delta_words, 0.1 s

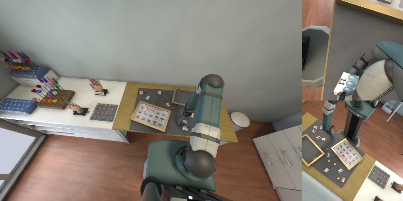R 309 913 318, 37 68 -63, -67 67 32, 25, tips 15 18 124, 15 72 125, 6 43 66. Base. Camera 967, 0 83 56, 100 0 0

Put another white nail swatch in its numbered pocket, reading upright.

R right 2 up 1 near 1 tipaway 11 cw 25 tipright 10 close 15t500508499i501492499m500500498 B500500500
